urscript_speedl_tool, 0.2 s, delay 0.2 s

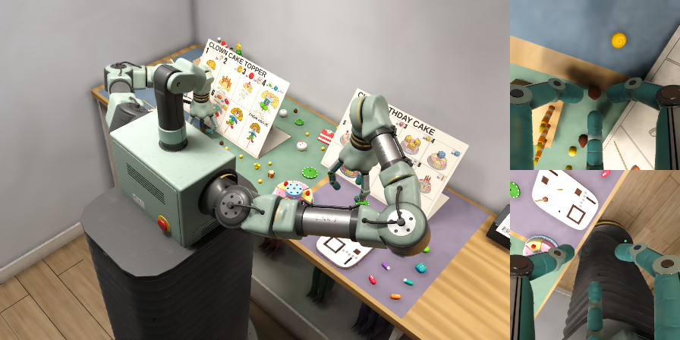R 288 906 913, 0 100 0, -66 0 -75, 53, tips 0 -35 147, 30 17 147, -30 18 146. L -149 1220 1511, -1 100 0, -10 0 99, 29, tips 0 22 133, 19 -11 132, -19 -11 133. Base. Camera 2018, 3 68 73, 100 -4 0

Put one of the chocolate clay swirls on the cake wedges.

speedl(in_tool([0.000, 0.000, 0.000, 0.00, 0.00, 0.00]), a=5) # right
rq_move(160) # right
set_thumb([0.000, 0.000, 0.000]) # right
set_index([0.000, 0.000, 0.000]) # right
set_middle([0.000, 0.000, 0.000]) # right
speedl(in_tool([0.001, 0.000, 0.007, 0.00, 0.00, 0.00]), a=5) # left
rq_move(204) # left
set_thumb([0.000, 0.000, 0.000]) # left
set_index([0.000, 0.000, 0.000]) # left
set_middle([0.000, 0.000, 0.000]) # left
set_base([0.000, 0.000, 0.00])
